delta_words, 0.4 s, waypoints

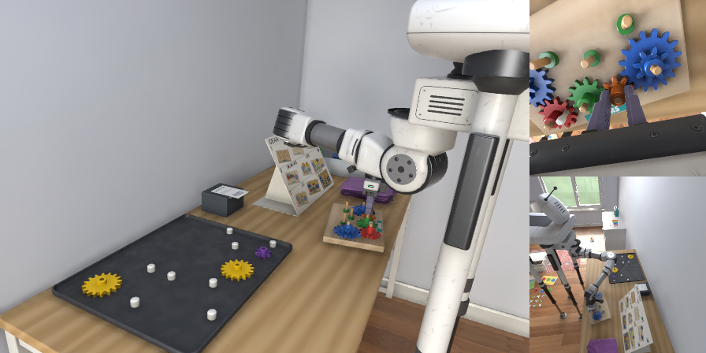R 388 496 1166, 0 100 0, 42 0 91, 21. Base. Camera 553, 2 32 95, 100 -5 0

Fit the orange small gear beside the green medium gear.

R down 8 tipaway 0 open 15 B499500500
